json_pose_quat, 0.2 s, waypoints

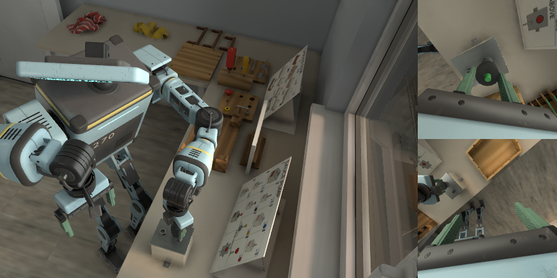R 450 -309 455, 0 0 -100, 0 -100 0, 110. L 516 -73 172, 0 0 -100, 97 -23 0, 46. Base. Camera 935 -489 1234, -42 54 -72, 74 67 7
{"right": {"position": [0.450, -0.309, 0.455], "rotation": [0.000, -1.000, 0.000, -0.001], "gripper": 0.110}, "left": {"position": [0.516, -0.073, 0.172], "rotation": [0.001, 0.785, 0.620, -0.001], "gripper": 0.046}, "base": [0.000, 0.000, 0.000]}

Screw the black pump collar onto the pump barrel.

{"left": {"position": [0.516, -0.072, 0.152], "rotation": [0.002, 0.785, 0.620, -0.001], "gripper": 0.036}, "base": [0.000, 0.000, -0.001]}
